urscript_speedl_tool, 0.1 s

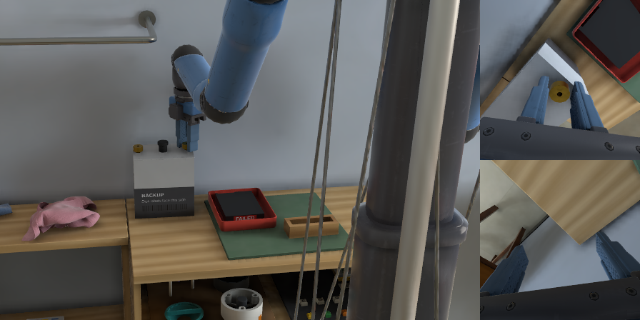R 461 608 1729, -1 99 10, -93 -4 37, 94. L -120 631 1687, 0 100 -1, 68 0 -73, 32. Base. Camera 813, 1 37 93, 100 -3 0

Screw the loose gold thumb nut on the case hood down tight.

speedl(in_tool([0.000, 0.000, 0.000, 0.00, 0.00, 0.00]), a=5) # right
rq_move(0) # right
speedl(in_tool([-0.003, -0.001, -0.003, 0.00, 0.00, 0.09]), a=5) # left
rq_move(208) # left
set_base([0.000, 0.000, 0.00])
